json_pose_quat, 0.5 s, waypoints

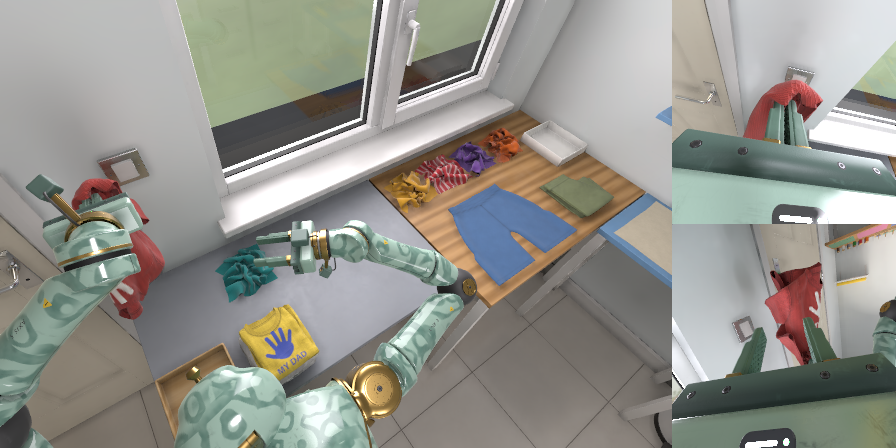R 491 -179 367, 51 84 -18, -85 52 1, 48. L 580 54 583, 92 1 -39, 1 -100 -1, 3. Base. Camera 47 -44 1049, 49 -37 -79, -55 -83 5
{"right": {"position": [0.491, -0.179, 0.367], "rotation": [0.558, -0.373, 0.671, 0.315], "gripper": 0.048}, "left": {"position": [0.580, 0.054, 0.583], "rotation": [0.006, -0.833, -0.004, -0.553], "gripper": 0.003}, "base": [0.000, 0.000, 0.000]}

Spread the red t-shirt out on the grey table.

{"right": {"position": [0.489, -0.176, 0.372], "rotation": [0.564, -0.384, 0.653, 0.327]}, "left": {"position": [0.578, 0.052, 0.589], "rotation": [0.004, -0.828, -0.006, -0.560], "gripper": 0.000}}
